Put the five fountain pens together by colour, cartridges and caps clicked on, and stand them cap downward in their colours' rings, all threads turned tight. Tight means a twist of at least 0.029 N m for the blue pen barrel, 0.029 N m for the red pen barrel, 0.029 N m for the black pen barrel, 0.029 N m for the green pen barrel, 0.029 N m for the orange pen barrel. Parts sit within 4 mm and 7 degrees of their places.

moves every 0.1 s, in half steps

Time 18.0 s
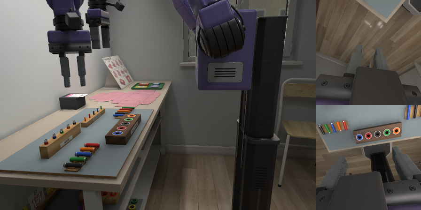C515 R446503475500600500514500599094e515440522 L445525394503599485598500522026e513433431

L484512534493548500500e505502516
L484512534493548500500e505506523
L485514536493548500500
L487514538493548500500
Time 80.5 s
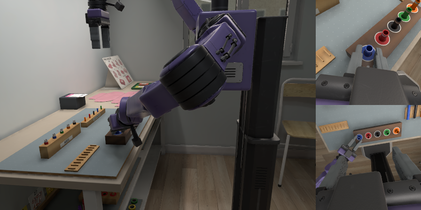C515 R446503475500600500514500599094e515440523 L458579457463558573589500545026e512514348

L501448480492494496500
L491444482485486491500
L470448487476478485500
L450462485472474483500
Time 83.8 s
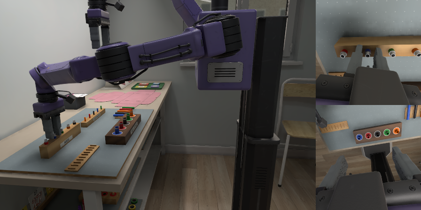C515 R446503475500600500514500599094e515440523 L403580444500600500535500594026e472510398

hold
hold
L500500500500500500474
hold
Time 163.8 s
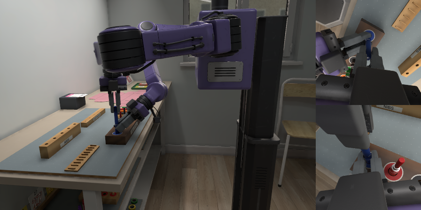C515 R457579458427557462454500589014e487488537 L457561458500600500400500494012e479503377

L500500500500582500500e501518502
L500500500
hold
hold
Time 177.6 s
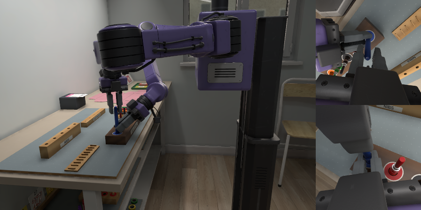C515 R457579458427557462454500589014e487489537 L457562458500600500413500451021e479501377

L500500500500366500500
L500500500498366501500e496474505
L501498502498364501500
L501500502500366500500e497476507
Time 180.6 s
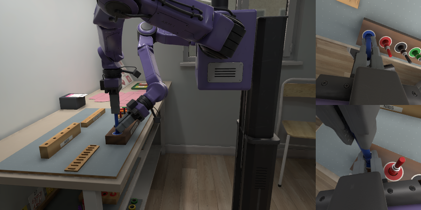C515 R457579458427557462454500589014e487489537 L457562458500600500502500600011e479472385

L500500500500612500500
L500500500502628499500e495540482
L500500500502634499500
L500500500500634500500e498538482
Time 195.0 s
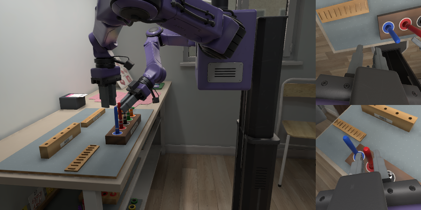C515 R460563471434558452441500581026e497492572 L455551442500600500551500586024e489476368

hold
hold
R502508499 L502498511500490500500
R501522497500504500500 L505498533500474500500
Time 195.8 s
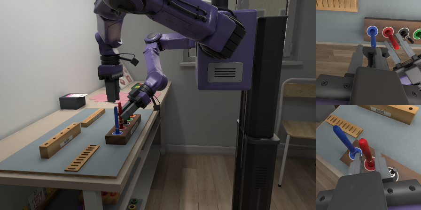C515 R459572471431558456446500584026e496500570 L457550457500600499524501597024e483470379

R500552500500510500500 L519504612502450499500e467472606
R500540500 L514518582502450499500e477484582
R500524500 L508524545501434502500e490486554
R502512499500502500500 L503518519501406502500e503476537
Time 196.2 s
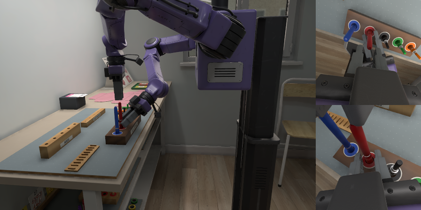C515 R459579471430558458449500586026e495506567 L460553471500600499492501600024e478466395

L501508504501380502500e513460527
L500502500501366502500e520452530
L500500500500360500500
L503500501500360500500e535434549
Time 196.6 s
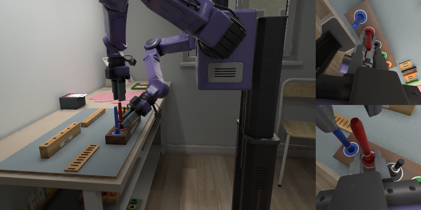C515 R460579471429558459450500586026e495507567 L460553471500600500425500567024e481459400

L500498500500384500500e539432556
L500498500500428500500
R500500500 L497498499500468500500
hold
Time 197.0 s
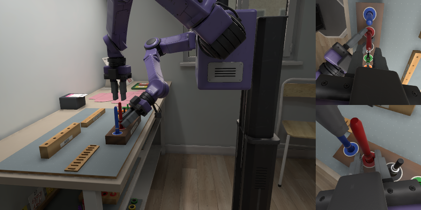C515 R460579471429558459450500586026e495507567 L460553471501600500405501530024e486451407

L499500498
hold
R500500500500500500474 L503502501
L501510502e501498509
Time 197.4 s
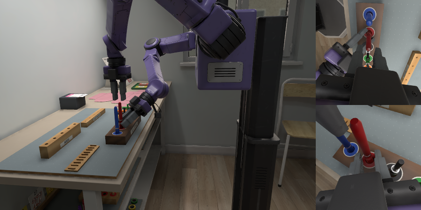C515 R459579471429558459450500586014e495507567 L460553471501600500405501530024e486450407

L501520502e499498517
L500530500e499500524
L500534500e498502526
L500534500e498502526
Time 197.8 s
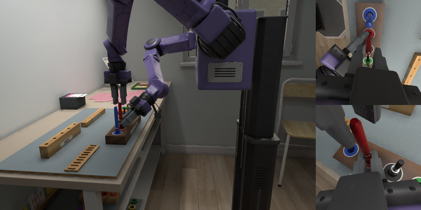C515 R459579471429558459450500586014e495507567 L460558471501600500405501530024e486450411

L500530500e498502523
L500520500e501500516
Le500500507
hold
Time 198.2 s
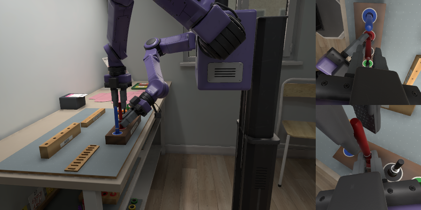C515 R459579471429558459450500586014e495507567 L460561471501600500405501530024e485451414

L500500500500500500483
hold
hold
hold
L500500500501508502500
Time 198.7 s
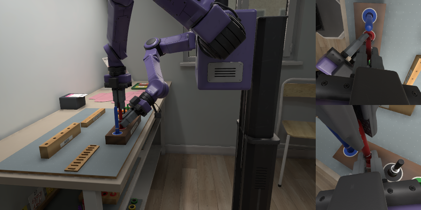C515 R459579471429558459450500586014e495507567 L460561471501600500405501530011e485451414

L500500500501544502500
L500500500500588500500e480528466
L500500500500622500500
L500500500502636499500e469550446
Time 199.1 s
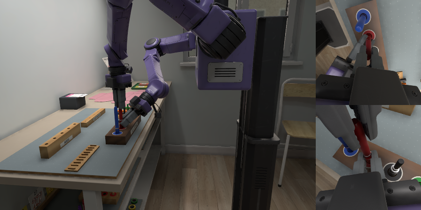C515 R460579471429558459450500586014e495507567 L460561471500600499423500564011e483454410

L500500500502638499500
L500500500502638499500e472554451
L500500500500638500500
L500500500500638500500e478554459
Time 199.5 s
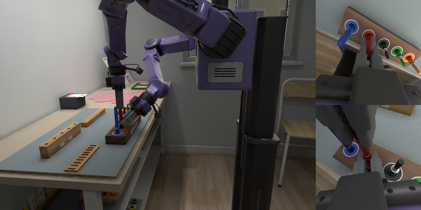C515 R459579471429558459450500586014e495507567 L460561471500600500492500600011e478462402

L500500500500638500500
L500500500502638499500e483554468
L500500500502638499500
L500500500502638499500e488550474
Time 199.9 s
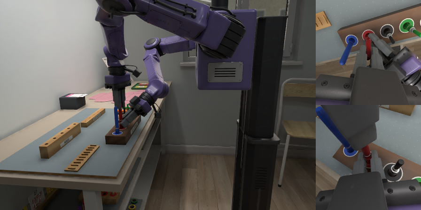C515 R459579471429558459450500586014e495507567 L459561471500600500566500575011e476470397

L500500500500640500500e489548476
L500500500500640500500
L500500500500640500500e492546481
L500500500500638500500
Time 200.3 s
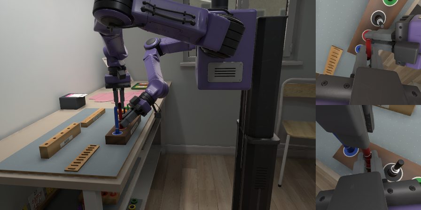C515 R459579471430558459450500586014e495507567 L459561471500600500600500505011e474478394

L502500499500638500500e495546484
L500500500500638500500
L500500500500640500500e496544486
L500500500500640500500
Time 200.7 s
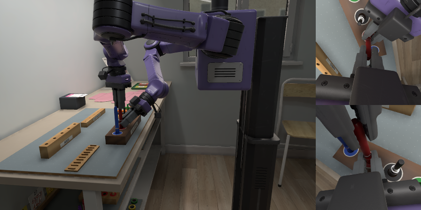C515 R459579471430558459450500586014e495507567 L459561471500600500573500432011e473485391

L500500500500640500500e498542489
L502500499500638500500
L502500499500638500500e500540493
L500500500500638500500
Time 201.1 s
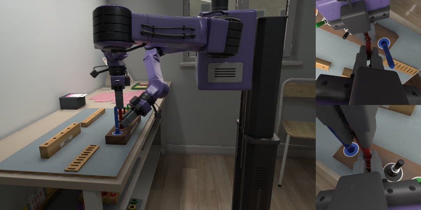C515 R459579471429558459450500586014e495507567 L460561471500600500502500400011e473491390

L500500500500640500500e498542494
L500500500500640500500
L500500500500640500500e501538494
L502502499500638500500
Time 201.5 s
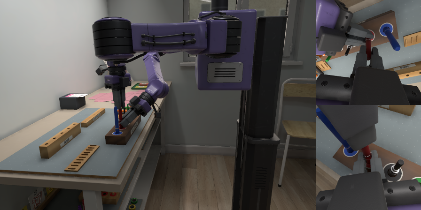C515 R459579471429558459450500586014e495507567 L459561471500600500429500429011e473498389

L500500500500638500500e503540498
L500500500500638500500
L500500500499640498500e504540499
L502502499500632500500e506548501
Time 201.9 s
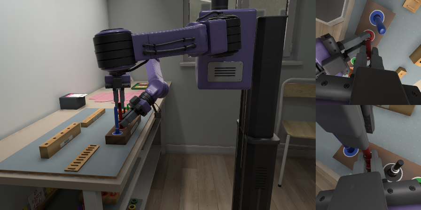C515 R459579471430558459450500586014e495507567 L459561471500600500400500501011e474504388

L500500500500594500500
L500500500500552500500e504530502
hold
hold
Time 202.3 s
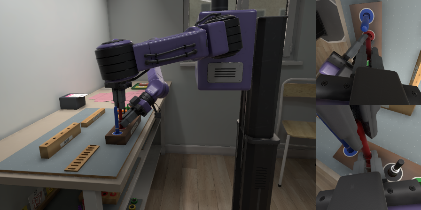C515 R459579471429558459450500586014e495507567 L459562471500600500409500542011e474509389

hold
hold
L500500500500498500510
hold
hold
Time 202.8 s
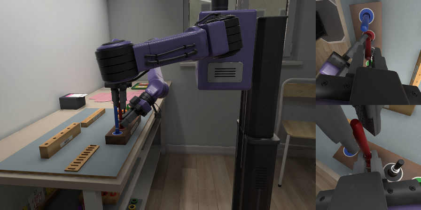C515 R459579471429558459450500586014e495507567 L459562471500600500409500541021e474509389

hold
L501500502500476500500
L501500502500432500500
L500500500500390500500e496472501
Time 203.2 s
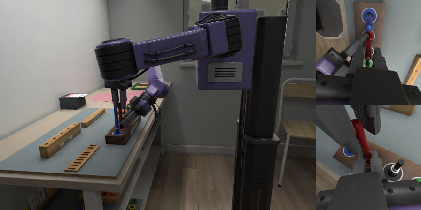C515 R459579471429558459450500586014e495507567 L460562471500600500403500522021e474508389

L500500500500366500500
L501500497500360500500e497472499
L502500499500358500500
L500498500500358500500e497466502
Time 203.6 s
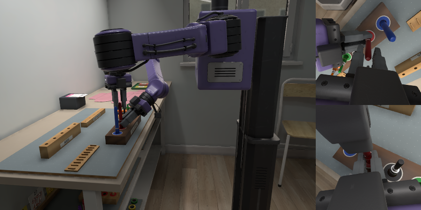C515 R459579471429558459450500586014e495507567 L460562471500600500416500445021e474503388

L500498500500356500500
L500500500500356500500e496464505
L500500500500356500500
L500500500500358500500e499466506
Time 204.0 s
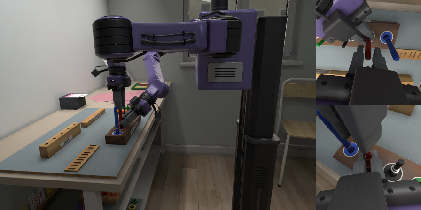C515 R459579471429558459450500586014e495507567 L460562471500600500483500401021e473496389

L500500500500358500500
L500500500499358498500e500464507
L500498500500356500500e500466507
L500498500500356500500
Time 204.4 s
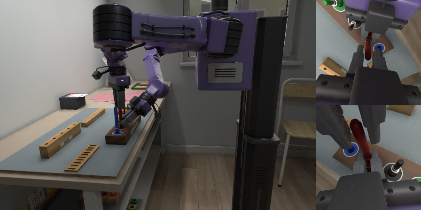C515 R459579471429558459450500586014e495507567 L459562471500600500561500421021e473490390

L500498500500356500500e502460511
L502500499500358500500e503458512
L500500500500358500500
L500500500500358500500e504458514
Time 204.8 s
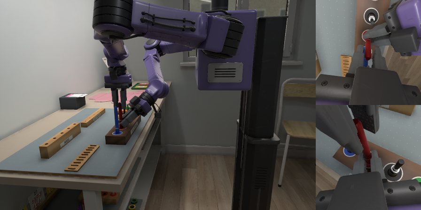C515 R459579471429558459450500586014e495507567 L460562471500600500600500491021e473483392

L500500500499356498500e504460514
L500500500499356498500
L500500500500358500500e507460517
L500500500500382500500
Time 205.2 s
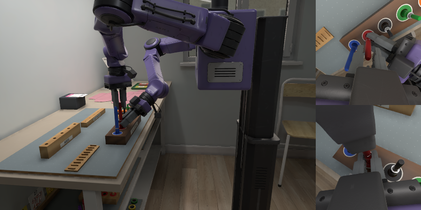C515 R459579471429558459450500586014e495507567 L459562471500600500575500567021e474476395

L502500499500426500500
hold
hold
L500500500500500500485
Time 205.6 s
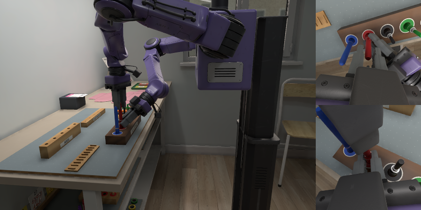C515 R459579471429558459450500586014e495507567 L460562471500600500558500582021e475473396

L500500500500500500500
hold
hold
L500500500500524500500
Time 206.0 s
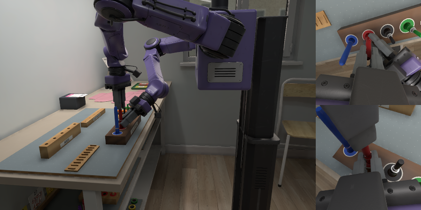C515 R459579471429558459450500586014e495507567 L460562471500600500558500582011e475473396

L500500500500568500500e495524489
L500500500500610500500
L500500500502634499500e492546481
L500500500502642499500e492550481
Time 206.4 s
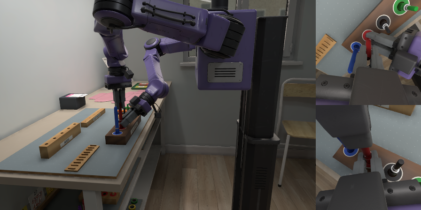C515 R459579471429558459450500586014e495507567 L460562471500600500594500535011e474478394

L500500500502644499500
L500500500500644500500e495548484
L501500502500642500500
L501500502500642500500
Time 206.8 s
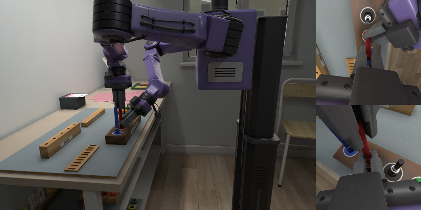C515 R459579471429558459450500586014e495507567 L459562471500600500589500455011e473485391

L500500500502642499500e499538491
L500500500502644499500
L502500499502644499500e499548488
L502500499500644500500
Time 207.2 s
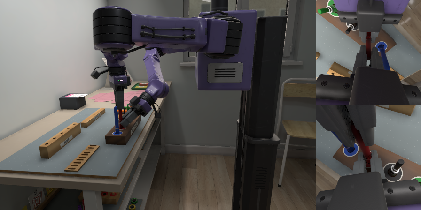C515 R459579471430558459450500586014e495507567 L459562471500600500528500404011e473492390

L502500499500642500500e500542493
L502502499500642500500
L500500500500642500500e502542496
L500500500500644500500
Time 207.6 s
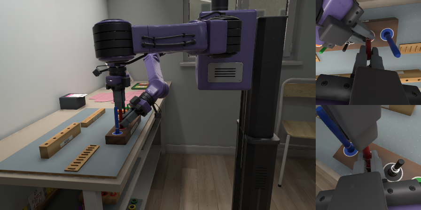C515 R459579471429558459449500586014e495507567 L460562471500600500449500414011e473498389

L500500500500644500500e503540498
L500500500500644500500
L500500500500642500500e504540499
L500500500500642500500
